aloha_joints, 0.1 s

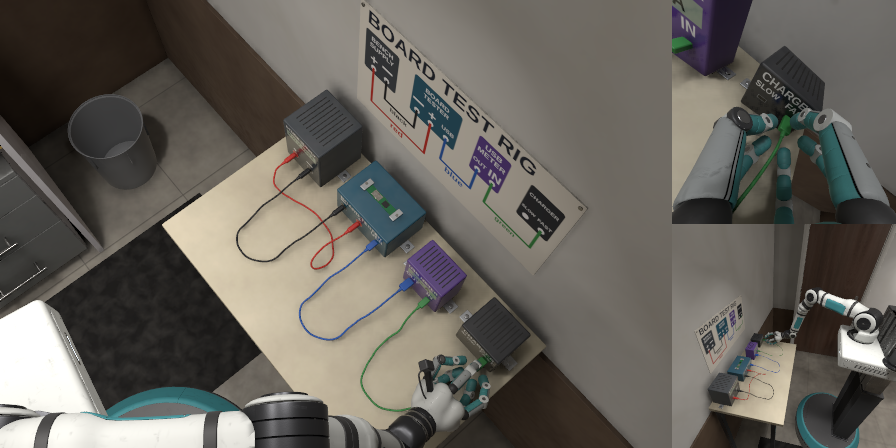R joints 28 79 85 -46 -54 118, 722 -194 51, 89 18 -41, 8 -96 -26, 36, tips 0 -26 147, 24 -8 147, 15 21 147, -15 21 147, -23 -8 146. Torso joints 842. Base. Camera 385 -274 1369, 20 33 -92, 85 -53 -1
[0.494, 1.386, 1.488, -0.803, -0.946, 2.062, 0.23, 0.000, -0.026, 0.147, 0.024, -0.008, 0.147, 0.015, 0.021, 0.147, -0.015, 0.021, 0.147, -0.023, -0.008, 0.146, 0.842, 0.000, 0.000, 0.000]

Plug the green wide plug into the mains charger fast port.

[0.489, 1.274, 1.622, -0.762, -0.868, 2.062, 0.21, 0.000, -0.025, 0.147, 0.024, -0.008, 0.147, 0.015, 0.020, 0.147, -0.015, 0.020, 0.147, -0.024, -0.008, 0.146, 0.842, 0.000, 0.000, 0.000]
